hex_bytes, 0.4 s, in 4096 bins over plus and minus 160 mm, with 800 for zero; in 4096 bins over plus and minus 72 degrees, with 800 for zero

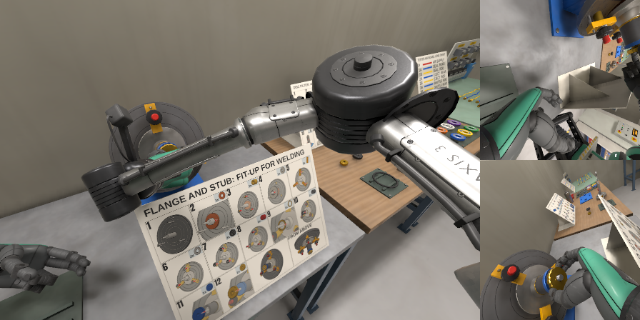R -169 297 398, -46 43 78, 89 18 42, 41, tips 16 20 124, 24 76 125, 6 77 125, -10 40 60, -21 40 55. L -323 385 169, 94 -6 -32, -23 -83 -50, 75, tips 15 -2 124, 23 -92 126, 6 -91 125, -10 -40 66, -22 -39 60. Base. Head -10 36. Camera 548, 0 62 79, 100 -1 0

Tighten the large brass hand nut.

7FF8068068067F99A4BA87EC7A683480383681880982A81B80180B7E37FB8107E2800800800800800800387800800800800800800800800800800800800800800800800800800800800
